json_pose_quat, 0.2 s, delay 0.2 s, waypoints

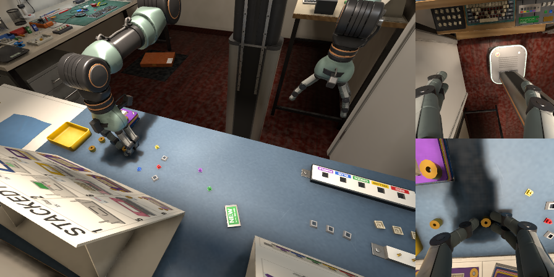R 501 -227 20, 0 0 -100, 5 100 0, 19, tips 0 -19 145, 12 18 147, -12 18 147. L 173 263 62, -1 -1 -100, -13 -99 1, 126, tips 0 75 145, 12 -74 147, -12 -74 147. Base. Camera 757 152 471, -61 -27 -75, -37 93 -3
{"right": {"position": [0.501, -0.227, 0.020], "rotation": [0.000, 0.025, 1.000, 0.001], "gripper": 0.019, "thumb": [0.000, -0.019, 0.145], "index": [0.012, 0.018, 0.147], "middle": [-0.012, 0.018, 0.147]}, "left": {"position": [0.173, 0.263, 0.062], "rotation": [0.004, 0.998, -0.066, -0.004], "gripper": 0.126, "thumb": [0.000, 0.075, 0.145], "index": [0.012, -0.074, 0.147], "middle": [-0.012, -0.074, 0.147]}, "base": [0.000, 0.000, 0.000]}

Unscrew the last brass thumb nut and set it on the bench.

{"right": {"position": [0.499, -0.228, 0.062], "rotation": [0.001, 0.051, 0.999, 0.001], "gripper": 0.020, "thumb": [0.000, -0.018, 0.145], "index": [0.012, 0.017, 0.147]}, "left": {"position": [0.174, 0.264, 0.062]}}
